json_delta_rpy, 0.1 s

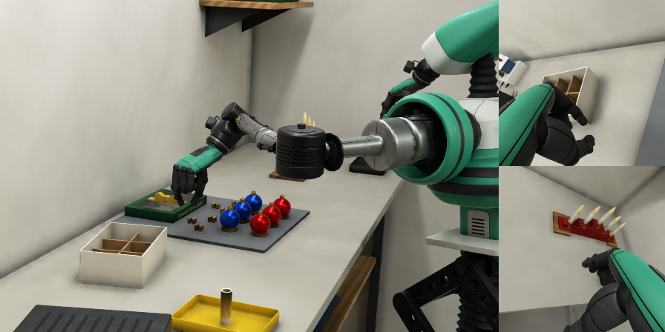R 470 -239 237, 0 0 -100, 100 0 0, 96, tips 15 -12 123, 21 106 124, 4 106 125, -13 107 122, -28 104 102. L 461 518 114, 0 7 -100, -21 -98 -7, 7, tips 15 -30 123, 16 -61 124, 6 -43 72, -10 -41 65, -21 -39 59. Base. Camera -927 1533 609, 74 -64 -23, -65 -76 4

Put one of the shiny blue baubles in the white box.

{"left": {"position": {"x": 1.6, "y": -9.5, "z": -0.2}, "rotation": {"roll": -0.1, "pitch": 0.0, "yaw": -3.9}, "grip": 0.08, "thumb": {"thumb_x": -0.9, "thumb_y": 3.7, "thumb_z": 0.7}, "index": {"index_x": -0.9, "index_y": -4.4, "index_z": 0.8}}}
